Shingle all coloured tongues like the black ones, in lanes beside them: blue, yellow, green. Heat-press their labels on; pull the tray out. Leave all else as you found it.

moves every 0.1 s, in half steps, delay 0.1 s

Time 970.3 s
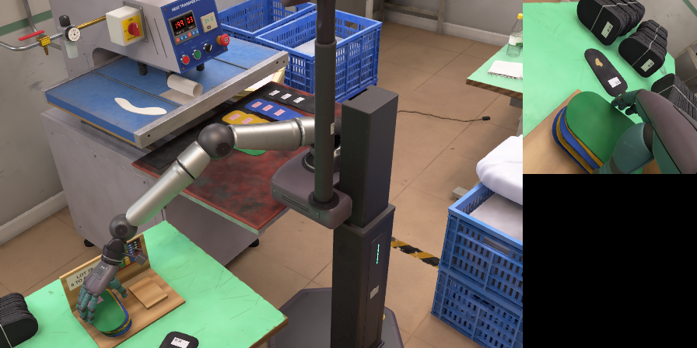C535 R377805527499600498437497422096t515485621i521611621m504613622r487611619l472608599e460708587

hold
Ri500496502l500500501
Ri500498501
hold
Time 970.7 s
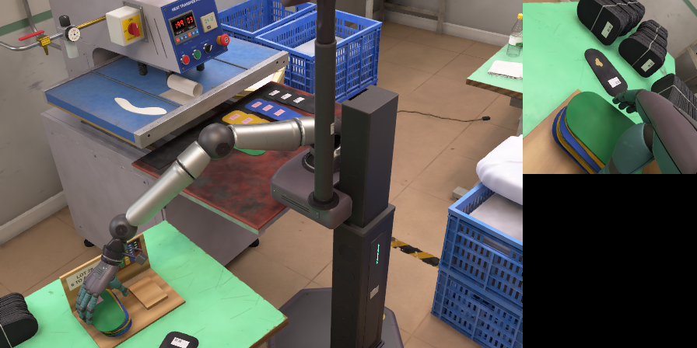C535 R377805527499600498437497422096t515482620i521613620m504612622r487613619l472610598e460708587

hold
R494490501504500497500
R488484500507500495500
R478488500509502492500
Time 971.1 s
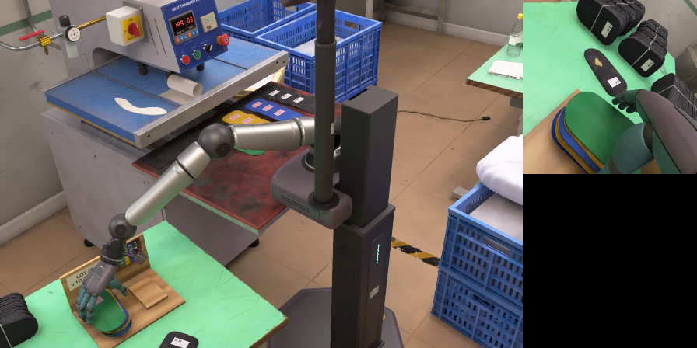C535 R377804527499600499437498422096t515482620i521612621m504612622r487613619l472610599e460708587

R478498500511502492500
R482508502513502491500
R492510500513502491500
R503508504
